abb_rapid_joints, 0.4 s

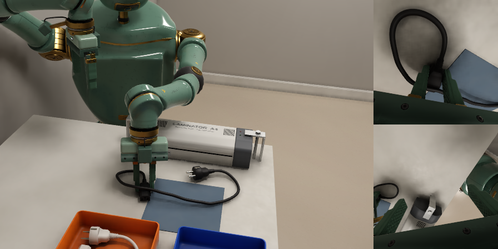R joints 152 24 -100 87 -97 123 -94, 538 -100 216, 0 0 -100, -91 -41 0, 110. L joints 108 -4 -60 35 91 -113 -109, 762 53 18, 23 0 -97, 0 100 0, 24. Torso joints 103. Camera 1531 26 639, -86 14 -50, 13 99 6
T_ROB_R: MoveAbsJ [152.2,23.6,-99.8,86.8,-96.6,122.6,-93.9], vmax, fine, tool0;
T_ROB_R: g_MoveTo 110.0;
T_ROB_L: MoveAbsJ [108.1,-4.3,-59.7,35.2,91.0,-112.6,-109.0], vmax, fine, tool0;
T_ROB_L: g_MoveTo 24.2;
Set_torso [103.0];

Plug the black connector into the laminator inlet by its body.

T_ROB_L: MoveAbsJ [110.9,-4.1,-57.9,36.5,94.3,-118.5,-105.5], vmax, fine, tool0;
T_ROB_L: g_MoveTo 0.5;
